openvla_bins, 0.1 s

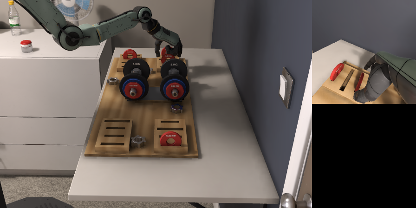R 62 -240 1801, 0 69 72, 100 1 -2, 55, tips 19 6 148, 20 106 150, 8 53 90, -13 48 80. Base. Camera 738, 1 -88 -48

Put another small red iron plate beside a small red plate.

128 133 131 128 128 128 121 128 128 128 128 128 128 128 128 128 128 128 128 128 128 128
